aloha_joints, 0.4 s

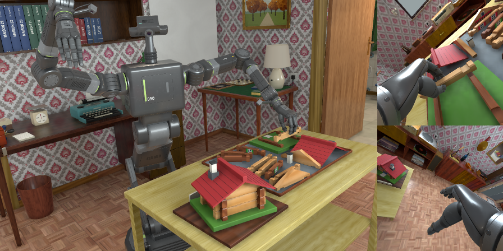R joints 123 56 -60 82 -97 113 -156, 431 -373 1338, 0 0 -100, 100 0 0, 96, tips 15 -12 123, 21 106 124, 4 106 125, -13 107 122, -28 104 102. L joints 58 106 -88 108 42 -15 57, 360 572 880, 20 4 -98, -95 -22 -20, 13, tips 15 -32 124, 24 -61 126, 6 -61 125, -10 -42 56, -22 -42 51. Torso joints 293. Base. Camera 1613 -444 1445, -89 34 -31, 38 92 -7
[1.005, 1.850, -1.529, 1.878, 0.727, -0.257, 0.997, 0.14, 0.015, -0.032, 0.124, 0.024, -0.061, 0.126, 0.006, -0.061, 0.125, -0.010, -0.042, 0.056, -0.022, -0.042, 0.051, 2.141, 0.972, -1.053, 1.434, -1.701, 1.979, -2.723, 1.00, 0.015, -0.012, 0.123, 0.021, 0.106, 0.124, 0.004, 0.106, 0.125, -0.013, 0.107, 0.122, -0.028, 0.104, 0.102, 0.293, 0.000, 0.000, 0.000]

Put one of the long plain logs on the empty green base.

[1.016, 1.846, -1.535, 1.881, 0.714, -0.267, 1.010, 0.00, 0.017, -0.049, 0.119, 0.023, -0.054, 0.123, 0.006, -0.053, 0.122, -0.010, -0.042, 0.057, -0.021, -0.041, 0.052, 2.141, 0.972, -1.053, 1.434, -1.701, 1.979, -2.723, 1.00, 0.015, -0.012, 0.123, 0.021, 0.106, 0.124, 0.004, 0.106, 0.125, -0.013, 0.107, 0.122, -0.028, 0.104, 0.102, 0.293, 0.000, 0.000, 0.000]
